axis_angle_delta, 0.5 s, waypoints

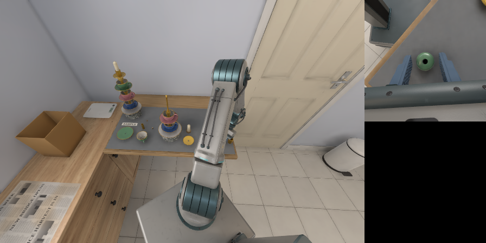R 270 -314 858, -10 49 -86, 98 19 0, 46. Base. Head -31 48. Camera -8 108 1553, 58 -35 -74, -52 -86 0

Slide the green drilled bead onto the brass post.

position: 0.0 0.0 -0.8; rotation: -0.94 0.32 -0.06 0.6; gripper: 2.2
base: 0.0 0.0 0.0
head: 0.1 0.0
